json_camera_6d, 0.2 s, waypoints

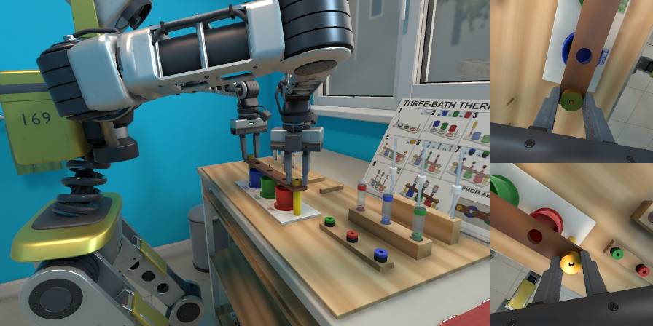R 123 38 659, 5 96 27, 93 5 -37, 26. L 18 -27 922, 6 96 26, -91 16 -38, 31. Base. Camera 325, -5 -96 -26
{"right": {"position": [0.123, 0.038, 0.659], "rotation": [0.373, -0.268, 0.888, 0.926, 0.052, -0.373], "gripper": 0.026}, "left": {"position": [0.018, -0.027, 0.922], "rotation": [0.407, 0.218, -0.887, -0.912, 0.156, -0.380], "gripper": 0.031}, "base": [0.000, 0.000, 0.000]}

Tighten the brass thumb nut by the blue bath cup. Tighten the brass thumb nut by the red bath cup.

{"right": {"position": [0.122, 0.038, 0.660], "rotation": [0.326, -0.270, 0.906, 0.944, 0.039, -0.328], "gripper": 0.015}, "left": {"position": [0.018, -0.027, 0.922], "rotation": [0.462, 0.208, -0.862, -0.885, 0.169, -0.433], "gripper": 0.015}, "base": [0.000, 0.000, 0.000]}
